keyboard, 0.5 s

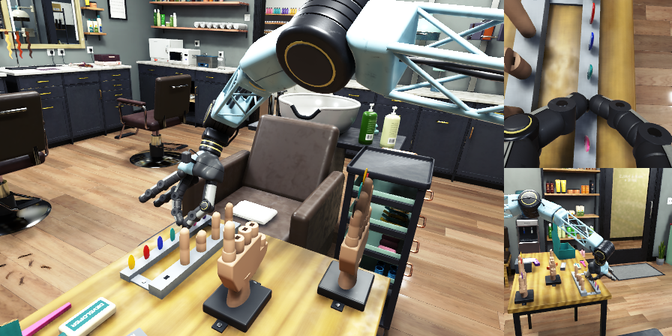R -148 438 741, -28 82 -50, -87 0 49, 0, tips 0 -13 176, 30 125 157, 0 11 179, -30 125 157. Base. Camera 493, 2 37 93, 100 -5 0

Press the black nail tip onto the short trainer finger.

> d1 r12 s1 x1 thumb 0 18 -11 index 0 -11 9 middle 0 -29 -18 ring 0 -11 9
